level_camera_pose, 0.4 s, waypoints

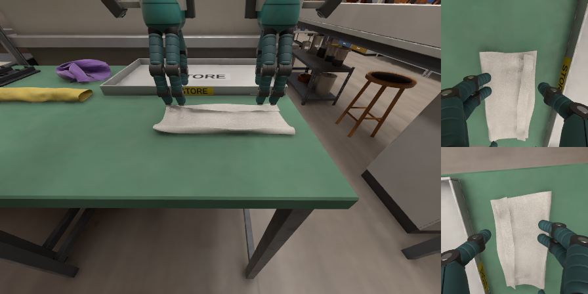R 83 121 303, 1 100 0, -2 0 -100, 71, tips 0 -45 145, 12 43 147, -12 43 147. L -79 120 300, 0 100 -1, 2 1 100, 71, tips 0 45 146, 12 -43 147, -12 -43 147. Base. Head 0 43. Camera 185, 0 68 73, 100 0 0
R521530326501600500498500400071t500500500i500500500m500500500 L480530325500600499502501600071t500500500i500500500m500500500 B500500500 E500500

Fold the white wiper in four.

R516533324500600500499500400072i500501500m500501500 L484533324500600499502501600072i500499500
